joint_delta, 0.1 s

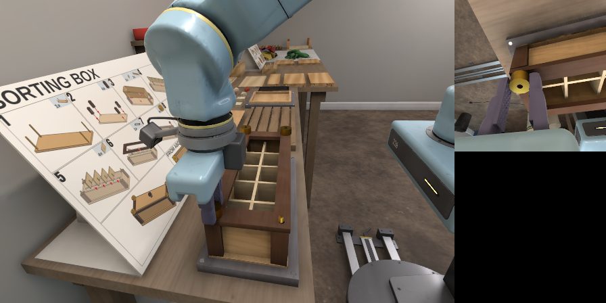R joints -62 55 -49 90 29 67 161, 534 316 85, 0 1 -100, -2 -100 -1, 24. Torso joints 528. Base. Camera 443 574 297, 23 -86 -46, -97 -22 -7

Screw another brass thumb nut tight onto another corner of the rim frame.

R503501507503503497490515 B500500500
